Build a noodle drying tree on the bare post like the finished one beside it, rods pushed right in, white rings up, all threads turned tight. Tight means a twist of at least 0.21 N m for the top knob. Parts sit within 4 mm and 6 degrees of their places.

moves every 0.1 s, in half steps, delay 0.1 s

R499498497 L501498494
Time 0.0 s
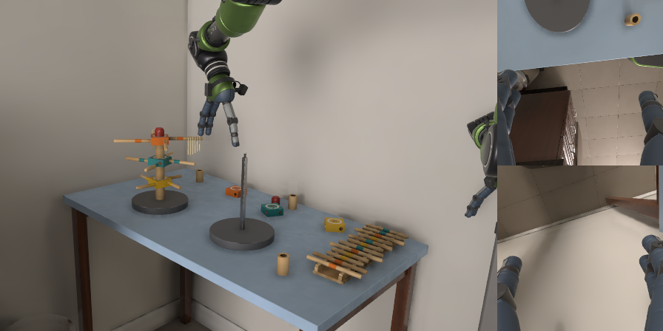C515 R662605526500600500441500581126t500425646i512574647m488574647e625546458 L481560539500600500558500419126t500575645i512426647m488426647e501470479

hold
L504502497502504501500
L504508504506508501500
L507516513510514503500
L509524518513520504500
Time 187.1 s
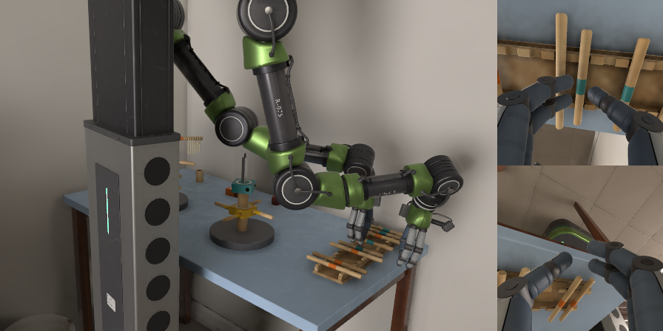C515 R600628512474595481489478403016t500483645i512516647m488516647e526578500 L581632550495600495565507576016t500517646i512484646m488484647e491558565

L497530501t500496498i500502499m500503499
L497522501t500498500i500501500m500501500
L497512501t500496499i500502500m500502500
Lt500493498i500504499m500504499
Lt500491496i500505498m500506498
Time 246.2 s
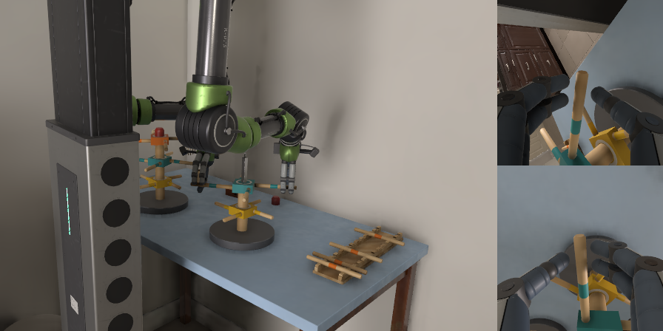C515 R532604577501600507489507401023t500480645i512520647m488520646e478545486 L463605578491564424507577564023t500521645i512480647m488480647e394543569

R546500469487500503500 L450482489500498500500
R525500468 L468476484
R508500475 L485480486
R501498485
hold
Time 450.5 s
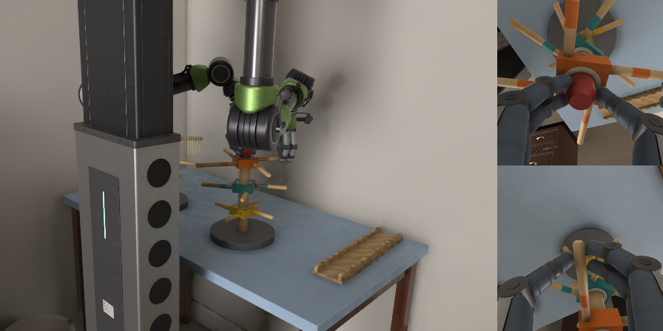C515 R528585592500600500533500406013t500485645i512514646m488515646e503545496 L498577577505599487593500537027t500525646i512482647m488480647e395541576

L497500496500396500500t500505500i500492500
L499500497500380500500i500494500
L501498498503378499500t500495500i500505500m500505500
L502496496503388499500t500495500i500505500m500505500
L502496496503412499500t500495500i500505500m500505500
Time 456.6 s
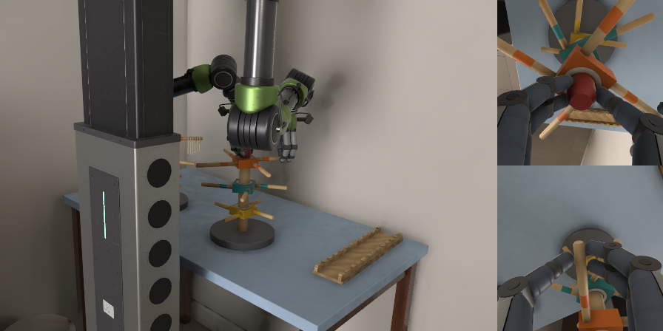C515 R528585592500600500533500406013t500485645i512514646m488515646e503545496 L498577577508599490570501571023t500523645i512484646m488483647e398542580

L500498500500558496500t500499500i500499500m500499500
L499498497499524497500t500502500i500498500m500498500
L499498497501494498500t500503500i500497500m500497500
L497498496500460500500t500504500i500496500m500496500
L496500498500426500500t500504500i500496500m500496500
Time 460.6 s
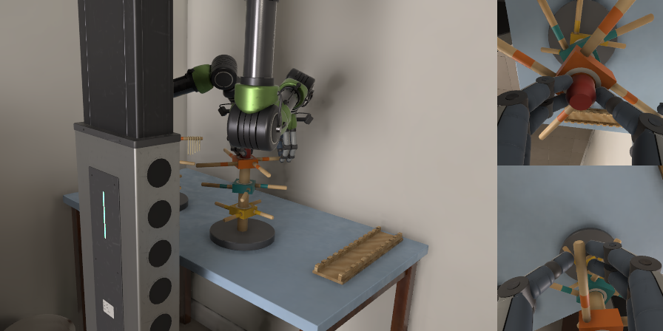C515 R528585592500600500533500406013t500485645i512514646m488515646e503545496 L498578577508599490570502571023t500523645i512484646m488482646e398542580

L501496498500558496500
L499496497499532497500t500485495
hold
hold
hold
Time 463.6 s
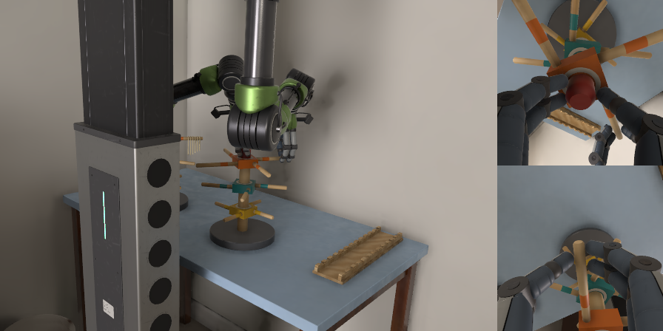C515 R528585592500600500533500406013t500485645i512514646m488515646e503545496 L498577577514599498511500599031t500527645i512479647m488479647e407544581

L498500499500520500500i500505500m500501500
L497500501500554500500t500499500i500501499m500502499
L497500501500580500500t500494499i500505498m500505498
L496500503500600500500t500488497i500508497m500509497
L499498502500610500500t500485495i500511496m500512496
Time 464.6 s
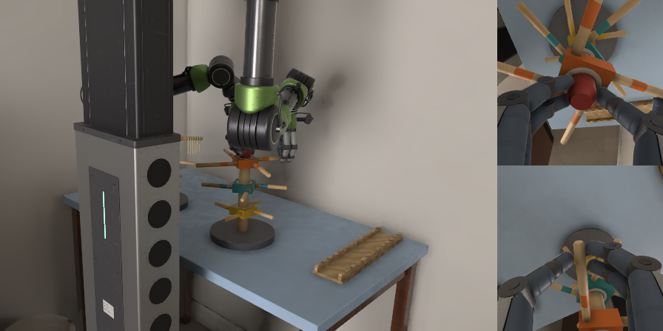C515 R528585592500600500533500406013t500485645i512514646m488515646e503545496 L498577577506599488585501553024t500524645i512484646m488483646e395541578

L499498497500482500500t500504500i500496500m500496500
L499500497500448500500
L497500496500420500500t500501500i500498500
L497500496500400500500t500499500i500494500m500495500
L499498497501390498500t500497501i500504500m500504500
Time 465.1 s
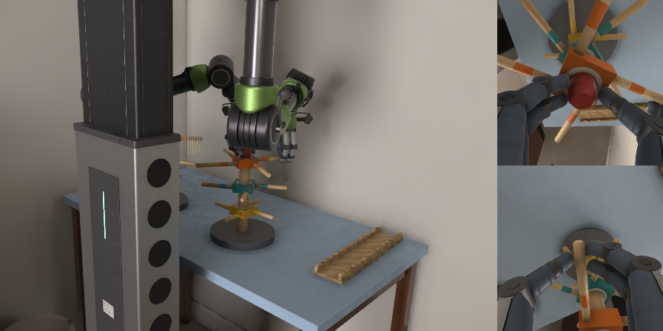C515 R528585592500600500533500406013t500485645i512514646m488515646e503545496 L498577577509599489573501568032t500529645i512480646m488479646e397541580

L501498498501396498500t500497501
L501498498502410501500t500496500i500505500m500505500
L499498497502436501500t500495500i500505500m500505500
L499498497502462501500t500495500i500500501m500500499
L498500499500492500500t500498499i500502499m500503499
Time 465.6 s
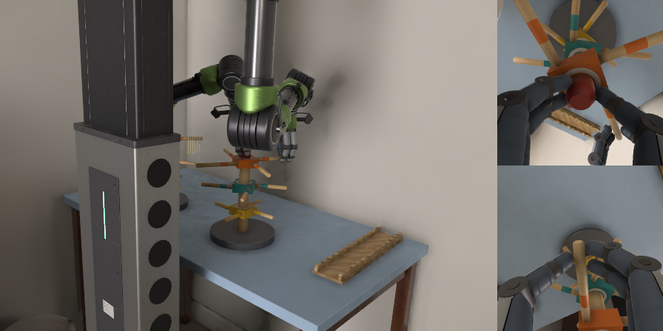C515 R528585592500600500533500406013t500485645i512514646m488515646e503545496 L498577577514599498511500599026t500525645i512483647m488481647e407544581

L498500499500520500500t500492497i500507497m500507497
L498500499499554502500t500487495i500511495m500512496
L498498499500582500500t500486495i500512495m500512496
L500498500500600500500i500511496
L500498500500608500500
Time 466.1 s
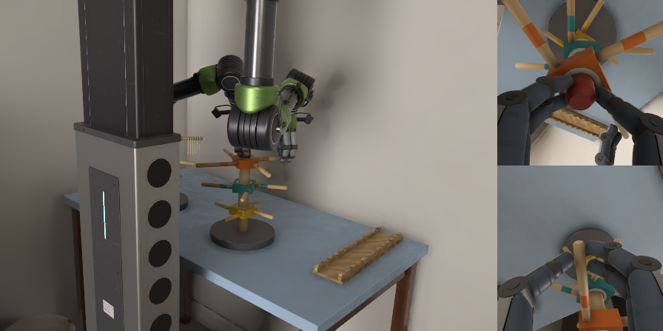C515 R528585592500600500533500406013t500485645i512514646m488515646e503545496 L498577577512599496530500595023t500523645i512484646m488482646e404543581

L500498500499604497500
L501496498499592497500
L499496497499566497500
L499496497501540498500
hold
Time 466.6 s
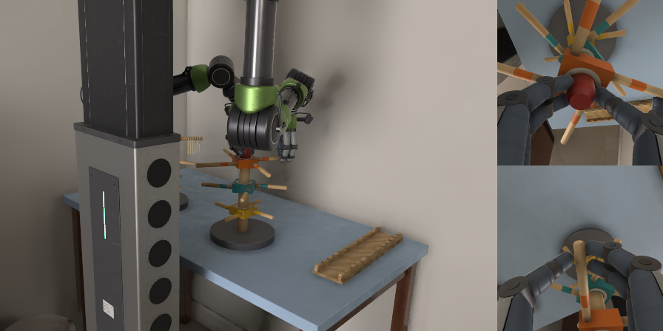C515 R528585592500600500533500406013t500485645i512514646m488515646e503545496 L498577577506599488585501552023t500523645i512484646m488482646e395541578

hold
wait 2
Lt500493498i500505498m500506498
Lt500499500i500499500m500500501
Lt500501500i500498500m500498500
Lt500502500i500497500m500497500
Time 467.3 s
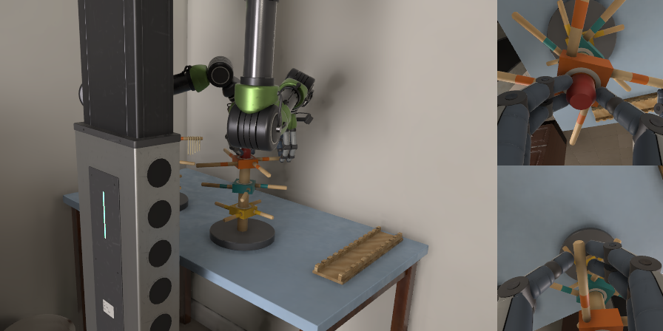C515 R528585592500600500533500406013t500485645i512514646m488515646e503545496 L498577577506599488589500545025t500524645i512483646m488481647e395541577

L499498497500502500500t500503500i500497500m500496500
Lm500497500
Lt500502500
Lt500501500i500495500m500497500
L498500499500492500500t500499500i500495500m500497500
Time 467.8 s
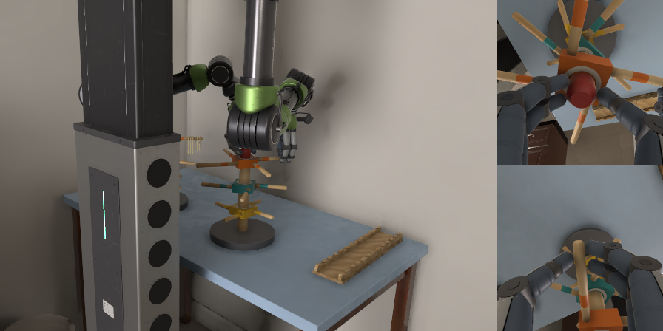C515 R528585592500600500533500406013t500485645i512514646m488515646e503545496 L498577577506599488589500545032t500528645i512479646m488478647e395541577

L498500499500482500500t500499500m500497500
L497500496500460500500i500497500
L497500496500432500500
L497500496500408500500
L499500497500392500500
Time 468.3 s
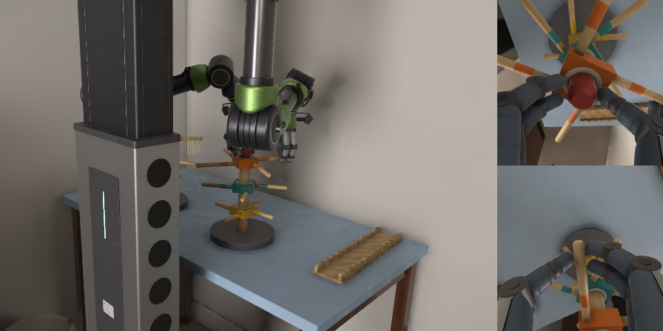C515 R528585592500600500533500406013t500485645i512514646m488515646e503545496 L498577577509599489573501568036t500527645i512474646m488474647e396541579

L501498498501392498500t500501500i500505500m500505500
L502498496503400499500
L500498496502422501500m500505500
L500498496502448501500i500505500m500505500
Li500505500m500505500
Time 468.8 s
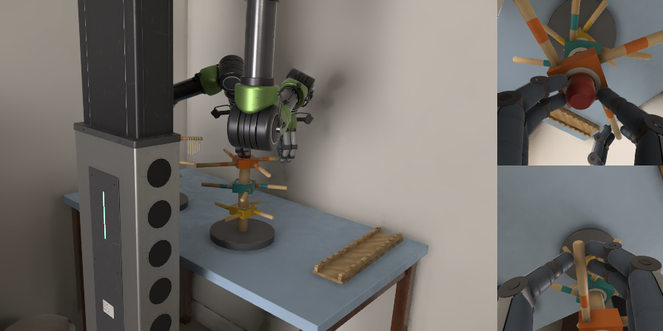C515 R528585592500600500533500406013t500485645i512514646m488515646e503545496 L498577577514599498510500599032t500528645i512479646m488479647e407544581

L498500499500494500500m500505500
L498500499500516500500i500505500m500500499
L497500501500540500500t500497500i500502500m500503499
L497500501500564500500t500487496i500509496m500510496
L497498501500584500500t500477491i500517492m500519493
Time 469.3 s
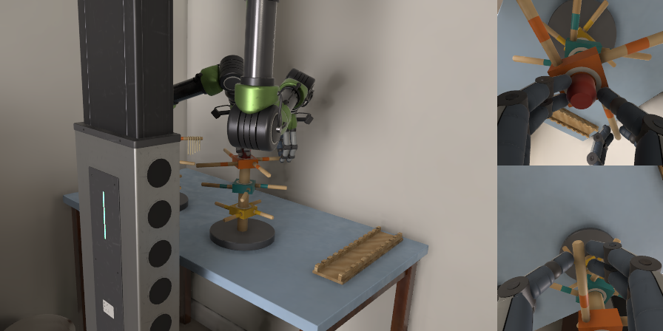C515 R528585592500600500533500406013t500485645i512514646m488515646e503545496 L498577577514599498518500598027t500526645i512482647m488482646e407544581

L499498502500586500500t500472487i500523489m500524489
L499496502500572500500
L497496501501550498500t500473488m500524489
hold
L498496499
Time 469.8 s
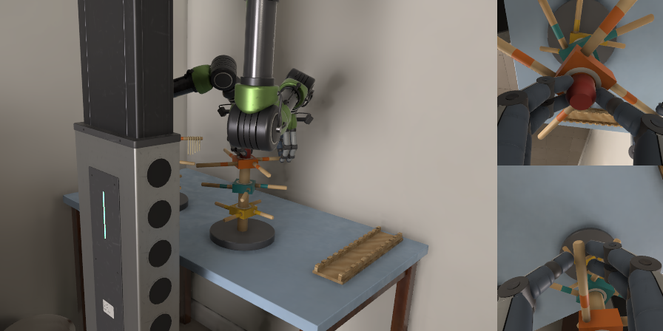C515 R528585592500600500533500406013t500485645i512514646m488515646e503545496 L498578577510599491564500577022t500523643i512485645m488483646e399542581

hold
hold
L498496499500518500500t500479492i500517493m500520492
L498496499500534500500t500482494i500515495m500518494
L500496500500550500500
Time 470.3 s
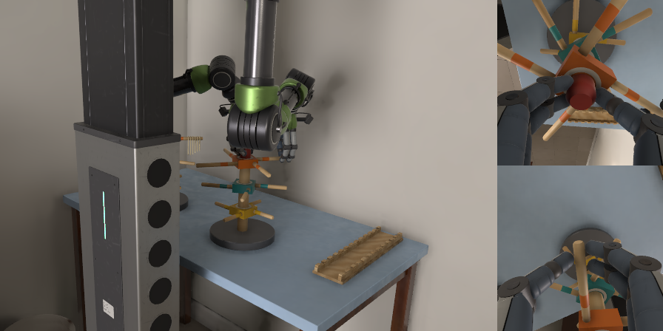C515 R528585592500600500533500406013t500485645i512514646m488515646e503545496 L498578577509599490570500572022t500523644i512485646m488483646e397542580

L500496500500554500500t500479492i500517493m500520492
L500496500501548498500t500482494i500515494m500518493
L500496500501538498500
hold
L501496498498510499500t500478491i500517492m500520491
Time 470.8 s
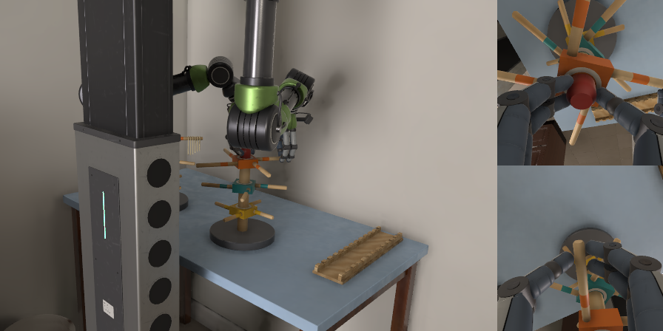C515 R528585592500600500533500406013t500485645i512514646m488515646e503545496 L498577577506599488590500544022t500523644i512485646m488484646e395541577

Lt500480492i500516493m500519492
Lt500482493i500515494m500518493
L499496497t500480492i500516493m500519492
Lt500484494i500513495m500515494
Lt500494498i500505498m500505498
Lt500501500i500499500m500499500
Lt500502500i500498500m500498500
Lt500503500i500497500m500497500
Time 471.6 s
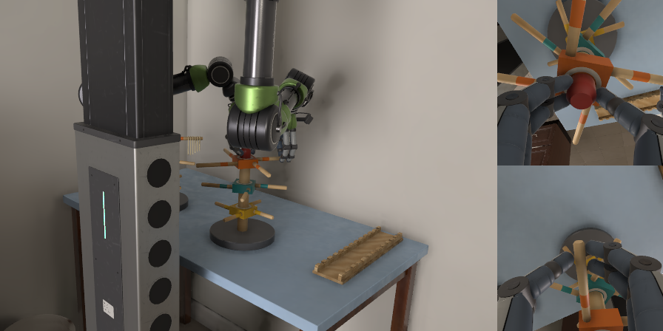C515 R528585592500600500533500406013t500485645i512514646m488515646e503545496 L498577577506599487591500542024t500524644i512483646m488482647e395541577

Lt500503500i500497500m500497500
L498500499
Lt500499500
L498500499502498501500t500498500i500495500m500495500
L498500499502488501500t500498501i500495500
L499500497500472500500t500500501
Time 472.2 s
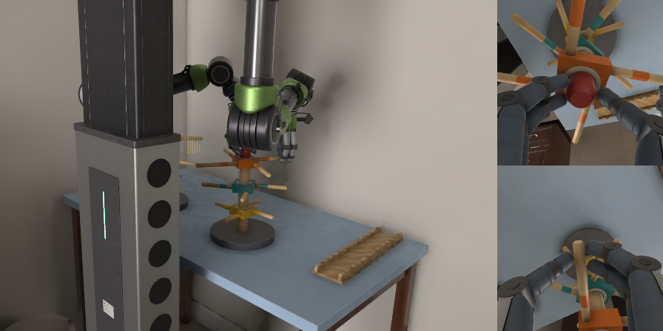C515 R528585592500600500533500406013t500485645i512514646m488515646e503545496 L498577577506599487591500542031t500527644i512479647m488478647e395541577

L496500498500444500500
L496500498500418500500i500499500
L497500496502396501500i500499500
L499498497502386501500t500497500i500504500m500505500
L502498496501392498500t500501500i500505500
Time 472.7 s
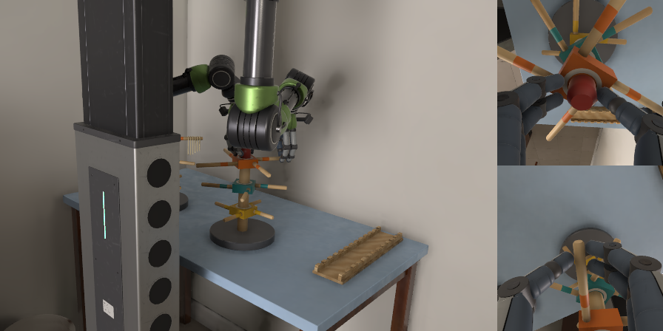C515 R528585592500600500533500406013t500485645i512514646m488515646e503545496 L497578577510599491564501577035t500527645i512475647m488474647e398542581

L502498496501406498500t500501500i500505500m500505500
L500498496502434501500i500505500m500505500
L499498497502460501500i500505500m500505500
Li500505500m500505500
L498500499500500500500i500501500m500501500
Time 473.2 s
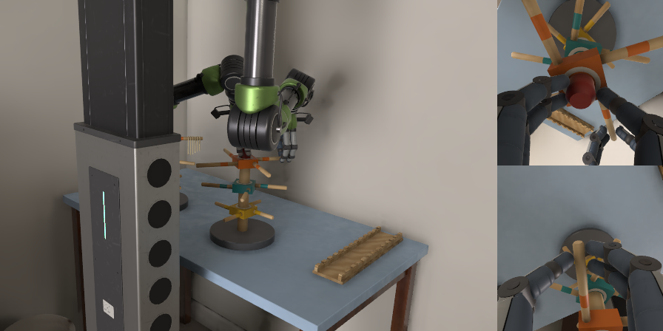C515 R528585592500600500533500406013t500485645i512514646m488515646e503545496 L498577577514599499506500600030t500527645i512481647m488481647e409544581

L498500499500518500500t500492498i500506498m500506498
L497500501500530500500t500481494i500513495m500514494
L497500501500544500500t500472488i500522490m500522490
L497498501500552500500t500472487i500523489m500524489
L498498499500548500500t500472487i500523490m500525489
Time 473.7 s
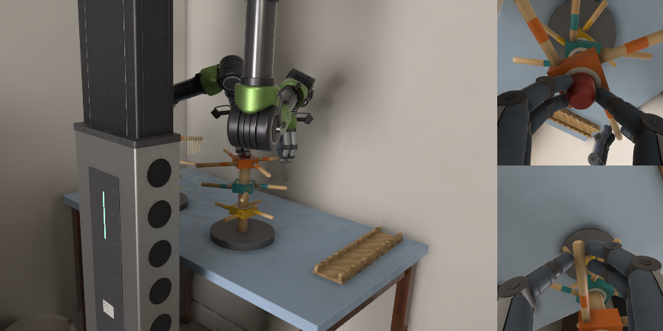C515 R528585592500600500533500406013t500485645i512514646m488515646e503545496 L498577577513599497518500598023t500523644i512484646m488483646e406544581

L498496499500538500500
Lt500473488
L498496499501510498500
hold
hold
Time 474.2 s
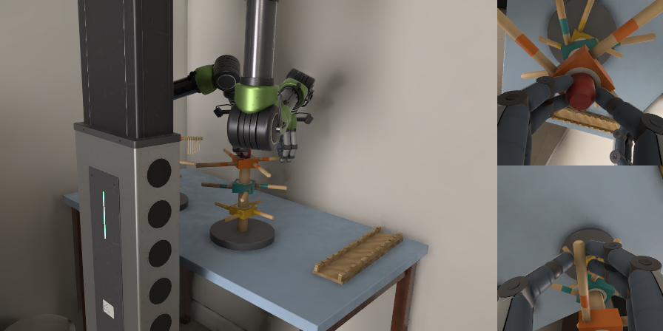C515 R528585592500600500533500406013t500485645i512514646m488515646e503545496 L498578577512599494542500591022t500522644i512484646m488483646e402543581

hold
L498498499500516500500
L498498499500534500500
L498496499500550500500
L498496499500554500500
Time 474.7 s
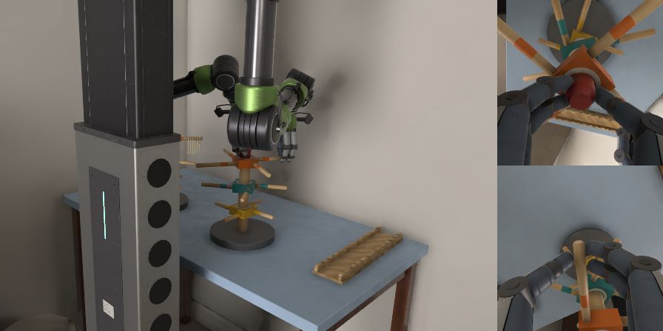C515 R528585592500600500533500406013t500485645i512514646m488515646e503545496 L498578577512599493550500587022t500522644i512484646m488483646e400542581

L498496499501548498500
L498496499501538498500
hold
L499496497500510500500
hold
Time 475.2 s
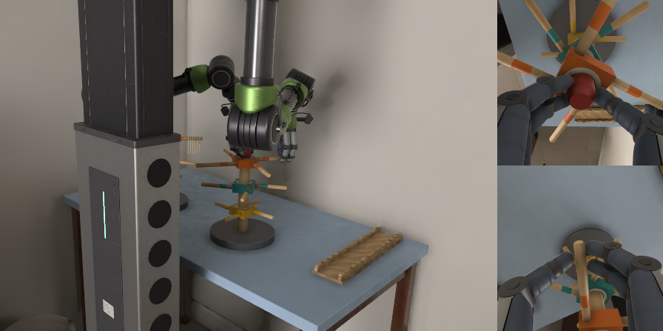C515 R528585592500600500533500406013t500485645i512514646m488515646e503545496 L498578577509599490575500566022t500522644i512484646m488483646e396541580

hold
hold
hold
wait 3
L499496497500516500500
L499496497500534500500
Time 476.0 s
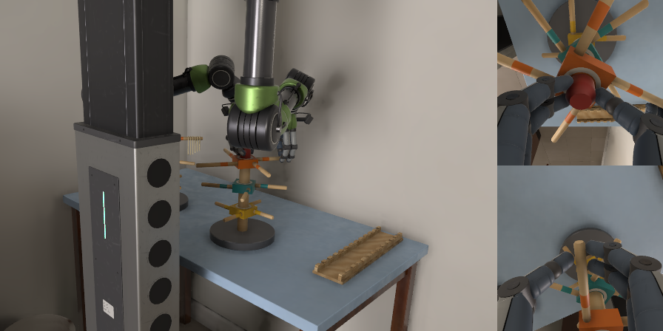C515 R528585592500600500533500406013t500485645i512514646m488515646e503545496 L498578577508599489576500565022t500522644i512484646m488483646e396541580

L499496497501550498500
L500496496501556498500
L500496496501550498500
L500496496498538499500
L500496496498522499500
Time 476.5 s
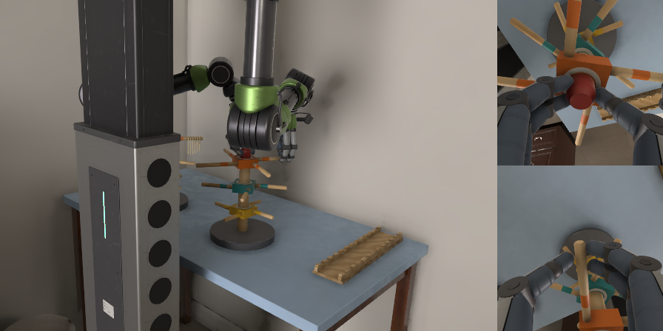C515 R528585592500600500533500406013t500485645i512515647m488515646e503545496 L498578577505599488594500535022t500522644i512484646m488483646e395541577

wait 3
Lt500479492i500517493m500519492
Lt500493498i500506498m500507498
Lt500501500i500499500m500499500
Lt500502500i500498500m500498500
Lt500503500i500497500m500497500
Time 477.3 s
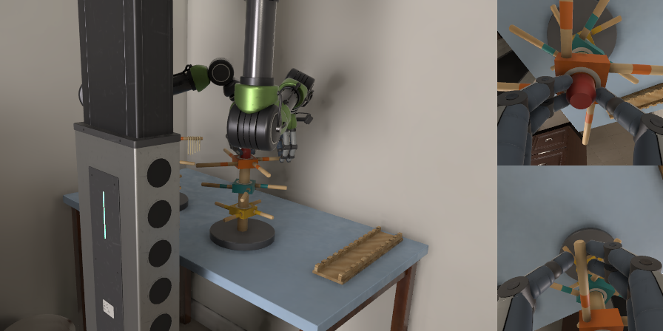C515 R528585592500600500533500406013t500485645i512515647m488515646e503545496 L498577577504599487596500529024t500524644i512483646m488482647e395541576

Li500498500m500497500
Lt500502500
L498500499t500499500
L498500499500498500500t500497499i500500499
L498500499500486500500
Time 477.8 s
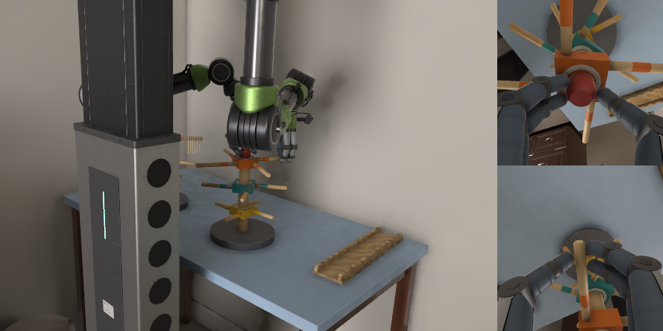C515 R528585592500600500533500406013t500485645i512515647m488515646e503545496 L498577577504599486596500529030t500526644i512479647m488479647e395541576

L496500498500470500500t500498500
L495500497502438501500t500498500
L495500497502406501500
L497500496502382501500
L499500497500372500500t500502501i500502501m500505500
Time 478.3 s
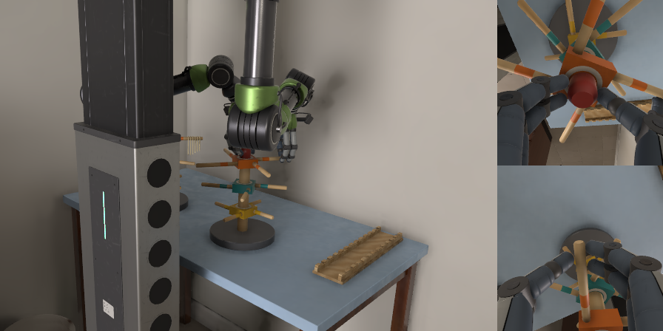C515 R528585592500600500533500406013t500485645i512515647m488515646e503545496 L498577577508599489576501565030t500526644i512480646m488478647e395541579

L499498497501378498500i500503501
L499498497503394499500t500502501m500505500
L499496497502424501500i500505500m500501499
L499498497502454501500i500505500m500501499
Li500501500m500502499
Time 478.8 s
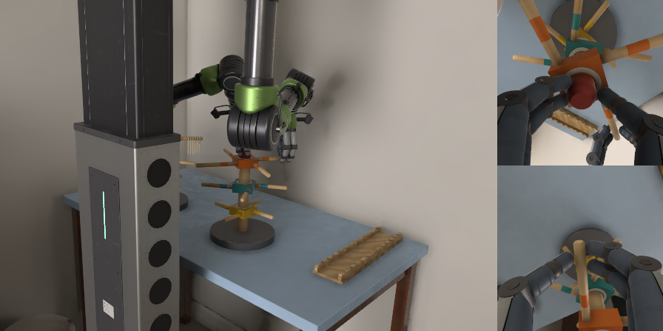C515 R528585592500600500533500406013t500485645i512515647m488515646e503545496 L498577577514599498508500600029t500528645i512483647m488481647e407544581

L498500499500500500500t500488497i500508497m500511497
L500498500500518500500t500477492i500517493m500520493
L500498500500530500500t500470486i500523489m500526489
L500498500500544500500
L500498500500552500500t500472487i500524489m500526489
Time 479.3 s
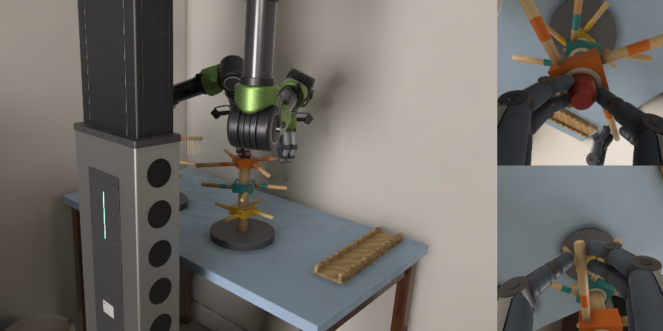C515 R528585592500600500533500406013t500485645i512515647m488515646e503545496 L498577577514599498515500599022t500523644i512485646m488483646e407544581

L498496499500548500500
L498496499500538500500
Lm500526488
L499496497501510498500
hold
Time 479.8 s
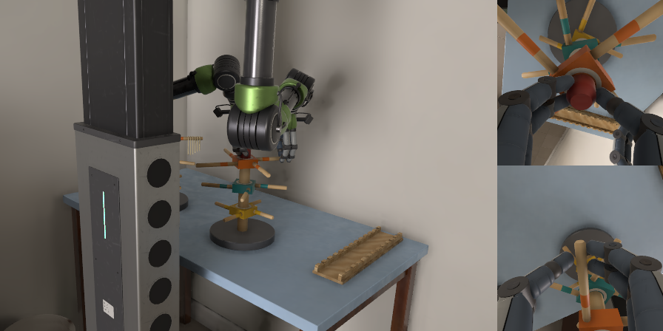C515 R528585592500600500533500406013t500485645i512515647m488515646e503545496 L498577577512599494542501591022t500523644i512485646m488483646e402543581

hold
hold
L501496498500518500500
L501496498502534501500
L501496498502550501500
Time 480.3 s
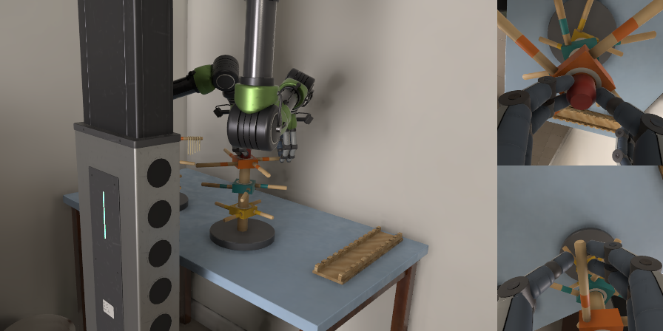C515 R528585592500600500533500406013t500485645i512515647m488515646e503545496 L498577577512599493547501588022t500523644i512485646m488483646e401543581

L501496498501556498500
L501496498501550498500
L501496498501538498500
L501496498500524500500
hold
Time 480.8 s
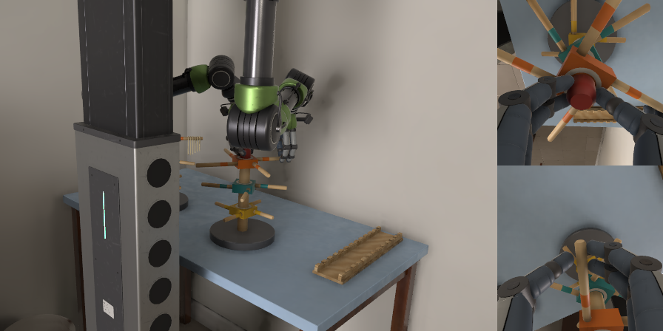C515 R528585592500600500533500406013t500485645i512515647m488515647e503545496 L498577577509599490574500568022t500523644i512485646m488483646e397541580

hold
hold
L500496496501500498500
hold
Ri500499500
hold
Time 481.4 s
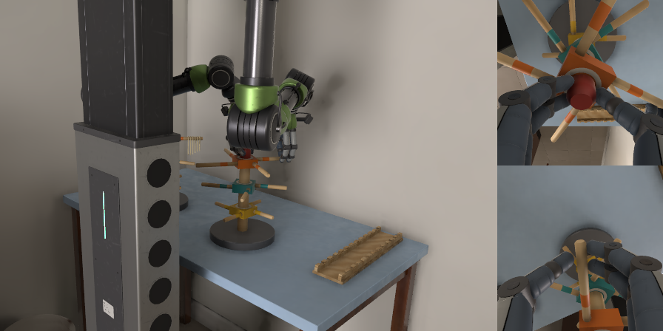C515 R528585592500600500533500406013t500485645i512515647m488515647e503545496 L498577577509599489576500565022t500523644i512485646m488483646e396541580

L500496496500504500500
L500496496500518500500
R498498499 L502496496500534500500
R498498499500498500500 L502496496501548498500
L502496496501554498500
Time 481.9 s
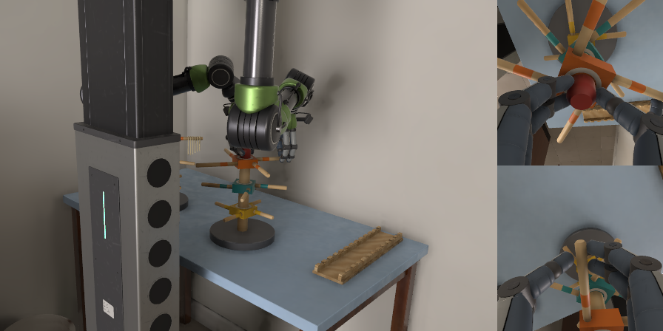C515 R528585592500600500533500406013t500485645i512515647m488515647e503545496 L498578577507599488583501556022t500523644i512485646m488483646e396541579

R498500499 L502496496501550498500t500473488i500524488m500527487
R498500499500498500500 L500496496500540500500
Rm500499500 L500496496500524500500
hold
hold
